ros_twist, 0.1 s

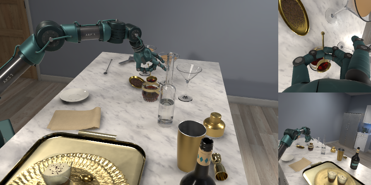R 829 -125 141, 50 2 -87, 75 -50 42, 0, tips 0 -10 129, 35 77 145, 12 5 131, -12 4 131, -35 78 145. Camera 89 -1104 645, 50 73 -46, 83 -55 3

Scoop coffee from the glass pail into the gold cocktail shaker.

twist: {linear: {x: -0.001, y: 0.013, z: 0.026}, angular: {x: -0.15, y: 0.07, z: -0.02}}
gripper: {position: 0.000}
thumb: {thumb_x: 0.000, thumb_y: 0.000, thumb_z: 0.000}
index: {index_x: 0.000, index_y: 0.000, index_z: 0.000}
middle: {middle_x: 0.000, middle_y: 0.000, middle_z: 0.000}
ring: {ring_x: 0.000, ring_y: 0.000, ring_z: 0.000}
little: {little_x: 0.000, little_y: 0.000, little_z: 0.000}
